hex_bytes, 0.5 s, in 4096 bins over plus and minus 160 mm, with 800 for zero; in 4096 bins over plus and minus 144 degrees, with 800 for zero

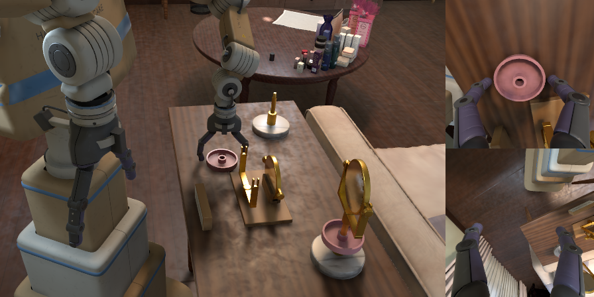R -150 455 484, 0 100 0, 34 0 94, 126, tips 0 -74 146, 0 74 147. L 34 773 1019, 0 100 0, 100 0 2, 100, tips 0 58 146, 0 -58 147. Base. Camera 791, 3 59 81, 100 -5 0

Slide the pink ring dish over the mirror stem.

8008008008008008000008008008008008008007FC80080E8008008004FE8007EF8008008507FF800800800
